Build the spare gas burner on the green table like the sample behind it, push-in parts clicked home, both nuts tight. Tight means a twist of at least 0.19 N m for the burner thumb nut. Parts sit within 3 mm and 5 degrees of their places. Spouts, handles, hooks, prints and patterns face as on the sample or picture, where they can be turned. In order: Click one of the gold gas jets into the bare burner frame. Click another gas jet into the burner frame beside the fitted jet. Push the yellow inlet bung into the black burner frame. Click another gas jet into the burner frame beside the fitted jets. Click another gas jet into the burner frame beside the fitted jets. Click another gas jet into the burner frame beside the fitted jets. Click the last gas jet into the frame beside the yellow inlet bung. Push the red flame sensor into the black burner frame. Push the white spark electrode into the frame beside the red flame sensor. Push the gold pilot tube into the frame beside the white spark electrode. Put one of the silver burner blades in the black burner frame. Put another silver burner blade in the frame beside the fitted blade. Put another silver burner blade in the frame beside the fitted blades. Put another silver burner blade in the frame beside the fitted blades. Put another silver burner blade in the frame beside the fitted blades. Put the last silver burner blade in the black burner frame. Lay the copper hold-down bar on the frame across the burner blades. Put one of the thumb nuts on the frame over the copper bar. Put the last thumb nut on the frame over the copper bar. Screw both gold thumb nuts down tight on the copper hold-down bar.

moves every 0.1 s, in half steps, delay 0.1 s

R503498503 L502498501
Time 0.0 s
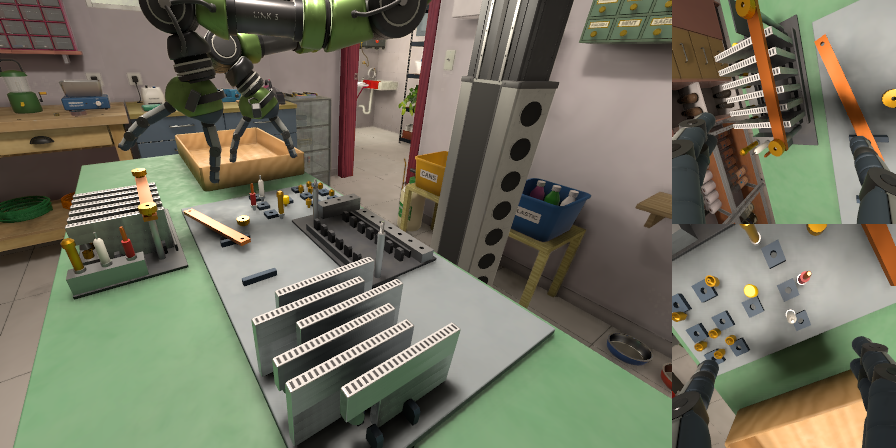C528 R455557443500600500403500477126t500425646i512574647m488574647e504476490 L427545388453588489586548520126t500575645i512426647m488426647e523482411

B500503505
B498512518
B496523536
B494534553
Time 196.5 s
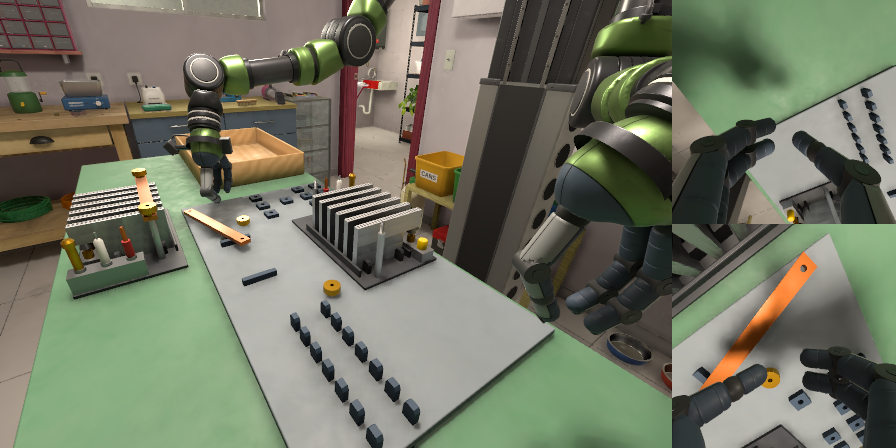C528 R438572407504599511500489599029t500477629i512522630m488523631e508495462 L550548300500600500400500503016t500517646i512483647m488484647e605513375

R495524466490586501500
R495526464490584501500
R494526467492574502500
R496524470492560502500
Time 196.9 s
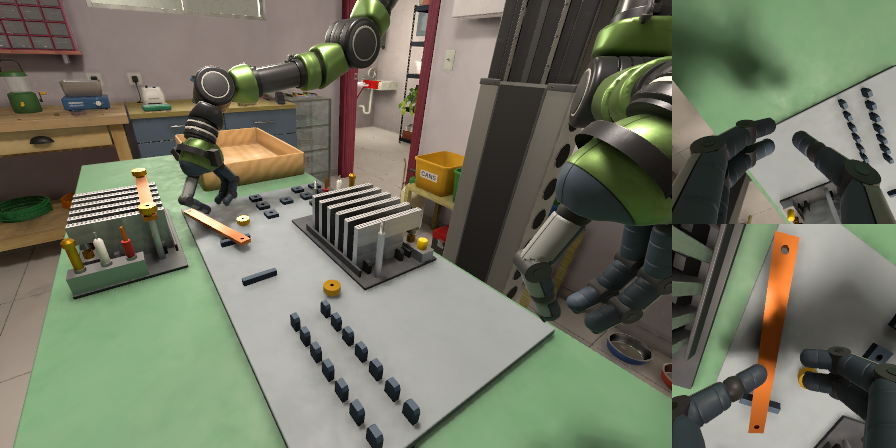C528 R436577401508600503548494587029t500477629i512522630m488523631e510496461 L550548300500600500400500502016t500517646i512483647m488484647e605513375

R497516480494536501500
R500506492496518501500
R502500500
hold
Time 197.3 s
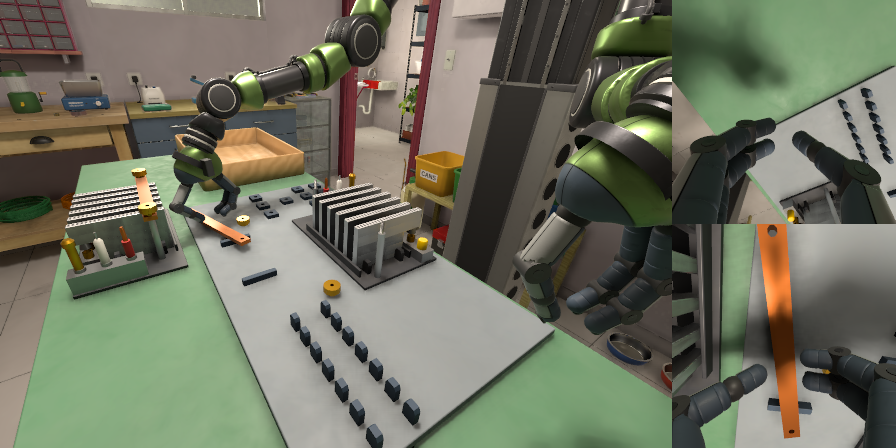C528 R436579397507600498566496575029t500477629i512522630m488523631e510495459 L550548300500600500400500503016t500517646i512483647m488484647e605513375

hold
hold
hold
R502506501
R503514503
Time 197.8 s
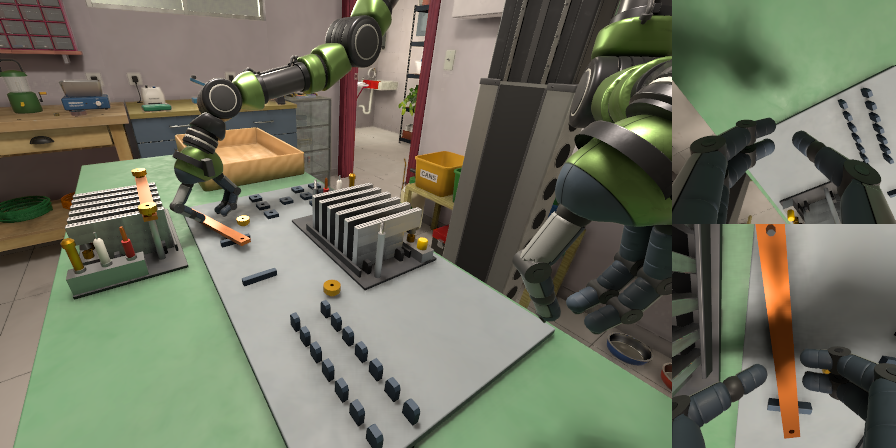C528 R436580397507600498566496575029t500477629i512522630m488523631e510495459 L550548300500600500400500502016t500517646i512483647m488484647e605513375

R503520503
R501520504
R500516502
R500512502
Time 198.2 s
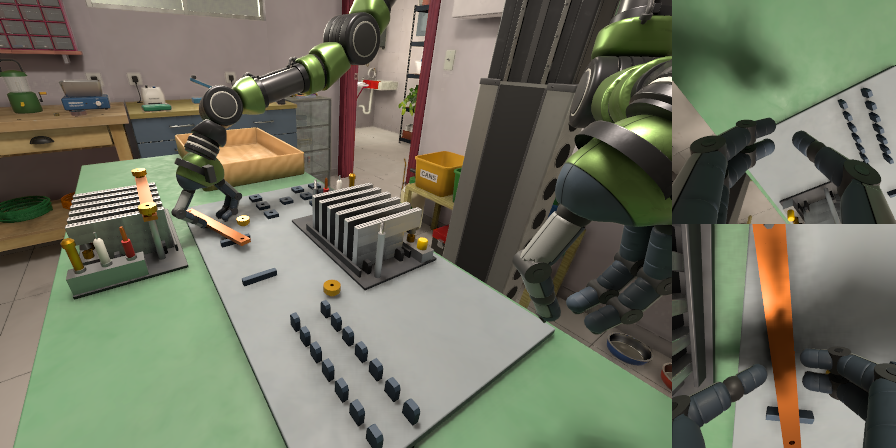C528 R436583397507600498566496575029t500477629i512522630m488523631e509494458 L550548300500600500400500503016t500517646i512483647m488484647e605513375

hold
hold
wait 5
R503496503
hold
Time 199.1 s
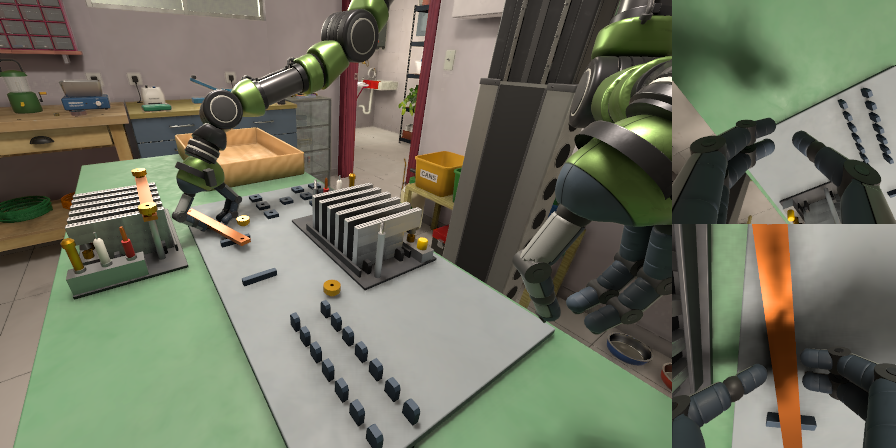C528 R436585397507600498566496575029t500477629i512522630m488523631e508493457 L550548300500600500400500503016t500517646i512483647m488484647e605513375

hold
hold
hold
Rt500505500i500495500m500495500
hold
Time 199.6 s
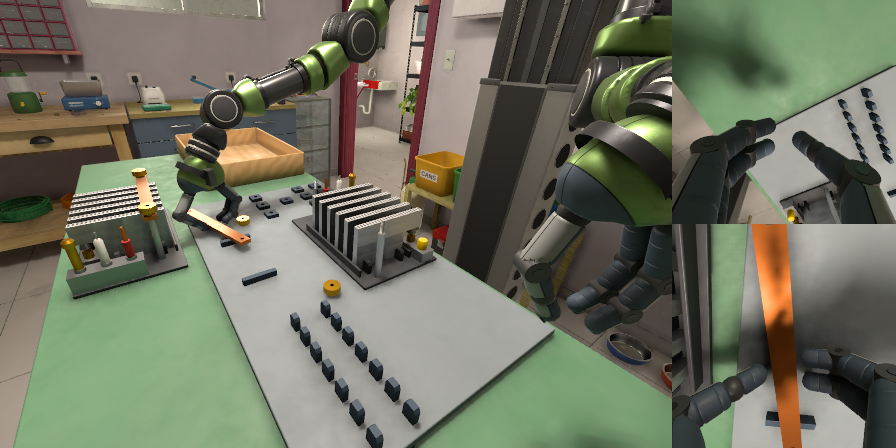C528 R436584397507600498566496575027t500478629i512521631m488522631e508493457 L550548300500600500400500503016t500517646i512483647m488484647e605513375

Rt500505500i500495500m500495500
Rt500505500i500495500m500495500
Rt500505500i500495500m500495500
Rt500499500i500501500m500498500
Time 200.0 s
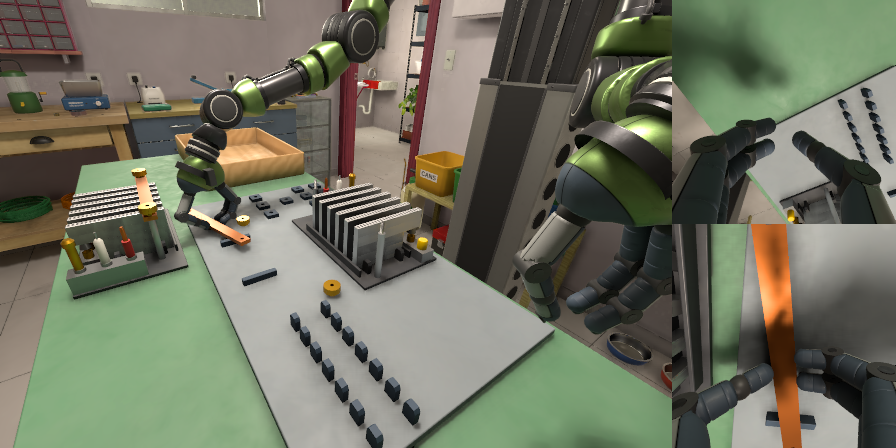C528 R436584397507600498566496575017t500483630i512517631m488517631e508493457 L550548300500600500400500503016t500517646i512483647m488484647e605513375

Rt500505497i500496498m500497498
Rt500510494i500493496m500493496
Rt500514491i500489495m500490495
Rt500510494i500492496m500493496
R503498503t500507497m500493497
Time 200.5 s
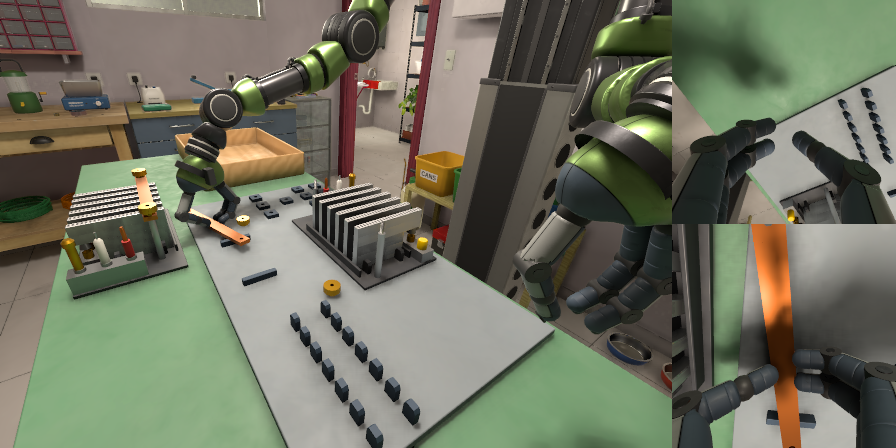C528 R436584397507600498566497575012t500487627i512516630m488516630e508493457 L550548300500600500400500503016t500517646i512483647m488484647e605513375

R503490503
R503476505500498500500t500508496i500492496m500492496
R505456505500494500500t500509495i500491496m500492496
R508436508500488502500
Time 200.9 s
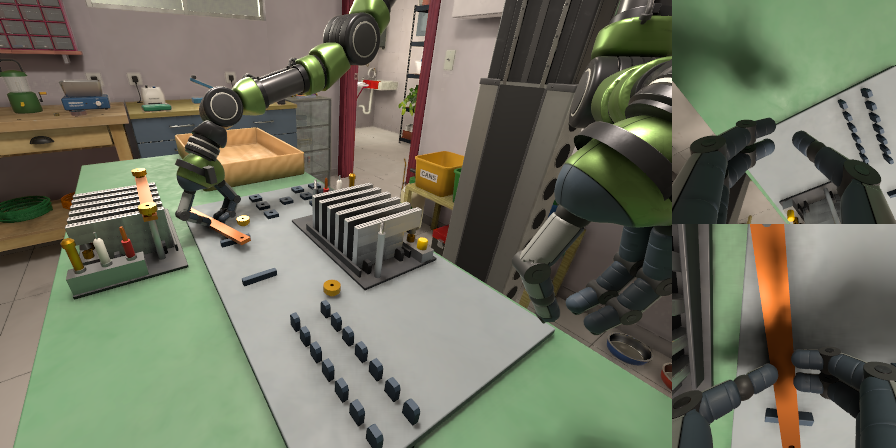C528 R436583397507600499566496575012t500486628i512515630m488515630e509494458 L550548300500600500400500503016t500517646i512483647m488484647e605513375

R516428514500484500500t500511494i500491496m500491496
R519436518500484500500
R514458513t500512492i500490495m500490495
hold
